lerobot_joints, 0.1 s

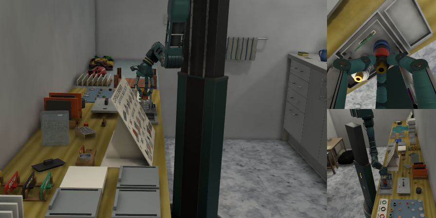R joints 123 7 92 41 -102 91, -41 -316 114, 1 1 -100, -90 43 -1, 23, tips 0 -20 152, 17 10 151, -17 10 152. Torso joints 836. Base. Camera 1470 1143 620, -72 -63 -27, -66 75 3
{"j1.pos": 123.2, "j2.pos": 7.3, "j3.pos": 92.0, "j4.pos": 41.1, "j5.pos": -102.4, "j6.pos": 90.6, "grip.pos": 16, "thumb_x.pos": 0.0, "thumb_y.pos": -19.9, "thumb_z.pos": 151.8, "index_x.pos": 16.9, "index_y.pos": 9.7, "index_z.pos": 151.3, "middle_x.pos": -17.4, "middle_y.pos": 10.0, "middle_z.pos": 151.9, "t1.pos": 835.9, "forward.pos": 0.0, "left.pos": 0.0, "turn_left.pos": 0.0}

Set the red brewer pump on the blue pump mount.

{"j1.pos": 123.4, "j2.pos": 7.2, "j3.pos": 91.6, "j4.pos": 41.0, "j5.pos": -102.2, "j6.pos": 90.1, "grip.pos": 6, "thumb_x.pos": 0.0, "thumb_y.pos": 4.5, "thumb_z.pos": 138.3, "index_x.pos": -11.3, "index_y.pos": -6.6, "index_z.pos": 132.0, "middle_x.pos": 11.6, "middle_y.pos": -10.0, "middle_z.pos": 129.9, "t1.pos": 836.0, "forward.pos": -0.2, "left.pos": 0.0, "turn_left.pos": 0.0}
